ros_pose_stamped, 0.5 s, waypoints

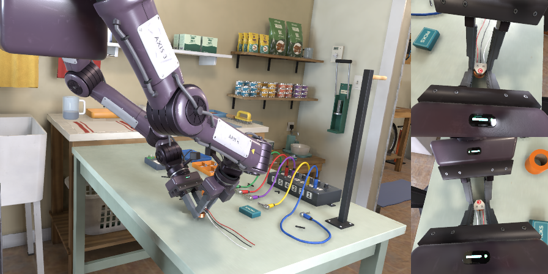R 459 25 38, -15 50 -86, 95 30 1, 25. L 455 39 17, 21 -69 -69, -95 -30 1, 28. Base. Camera -64 -783 448, 52 83 -20, 85 -51 8
right_pose: {position: {x: 0.4586, y: 0.0254, z: 0.0381}, orientation: {x: -0.568, y: -0.778, z: -0.163, w: 0.214}}
right_gripper: {position: 0.0245}
left_pose: {position: {x: 0.4546, y: 0.0389, z: 0.0169}, orientation: {x: 0.744, y: -0.541, z: 0.314, w: 0.236}}
left_gripper: {position: 0.0277}
base: {forward: 0.0000, left: 0.0000, turn_left: 0.000}

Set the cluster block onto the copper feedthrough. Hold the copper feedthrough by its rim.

right_pose: {position: {x: 0.4582, y: 0.0262, z: 0.0408}, orientation: {x: -0.568, y: -0.777, z: -0.164, w: 0.215}}
right_gripper: {position: 0.0395}
left_pose: {position: {x: 0.4548, y: 0.0388, z: 0.0179}, orientation: {x: 0.744, y: -0.541, z: 0.314, w: 0.236}}
left_gripper: {position: 0.0000}
